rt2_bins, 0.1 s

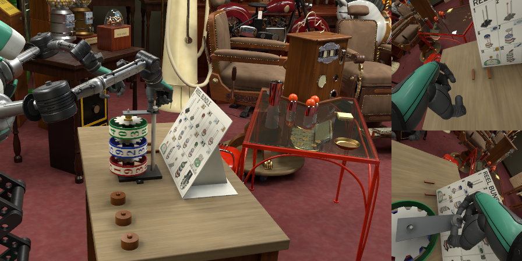R 617 -120 237, -1 0 -100, 57 82 -1, 14, tips 17 24 107, 18 63 108, 6 43 74, -10 40 66, -21 39 60. L 502 127 211, 8 -15 -99, -90 -43 0, 18, tips 17 -23 107, 17 -70 108, 6 -43 74, -10 -41 66, -21 -39 59. Base. Camera 308 -1595 736, 28 89 -35, 96 -28 5

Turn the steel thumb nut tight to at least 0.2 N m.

0 128 128 128 128 128 129 230 129 132 127 128 125 126 128 128 128 128 128 128 128 128 128 128 128 128 128 128 128 204 128 128 128 128 128 128 128 128 128 128 128 128 128 128 128 128 128 128
